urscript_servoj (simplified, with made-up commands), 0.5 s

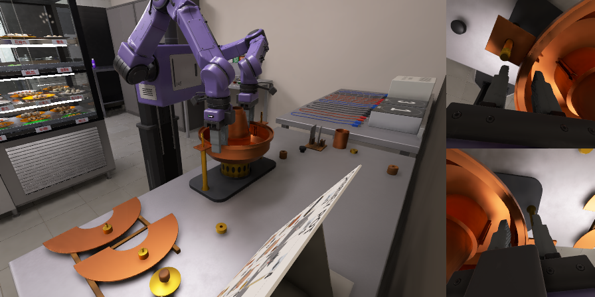R joints 143 -10 -14 102 38 -53 -17, 508 -291 169, 0 0 -100, 14 -99 0, 36. L joints 109 7 68 86 86 86 56, 474 -46 168, 0 -1 -100, 15 -99 1, 36. Torso joints 724. Base. Camera 880 -820 455, -51 75 -41, 83 56 -2
right: servoj([2.5035, -0.1815, -0.2528, 1.7875, 0.6629, -0.9287, -0.2977])
right: rq_move(158)
left: servoj([1.9029, 0.1272, 1.1909, 1.5079, 1.5025, 1.5009, 0.9741])
left: rq_move(157)
set_torso([0.724])
set_base([0.000, 0.000, 0.0000])

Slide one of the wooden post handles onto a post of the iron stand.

right: servoj([2.7195, -0.1850, -0.3641, 1.8797, 0.6825, -1.1086, -0.1792])
left: servoj([2.0216, 0.1989, 1.1994, 1.3902, 1.5615, 1.6707, 0.7096])
set_base([0.000, 0.000, -0.0007])
